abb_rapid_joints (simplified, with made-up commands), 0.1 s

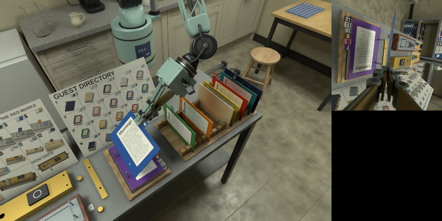R joints 9 48 92 -71 58 42, 864 -408 1050, -1 -81 -59, 0 -59 81, 2. Torso joints 155. Base. Camera 1310 -580 1618, -56 36 -74, 57 82 -4
MoveAbsJ [9.1,48.1,92.4,-70.6,58.1,42.0], v10, fine, tool0;
g_MoveTo 1.6;
Set_torso [154.9];
Set_base [0.0,0.0,0.0];

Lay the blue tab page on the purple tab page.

MoveAbsJ [9.3,50.7,93.1,-76.0,59.3,47.1], v300, fine, tool0;
g_MoveTo 0.0;
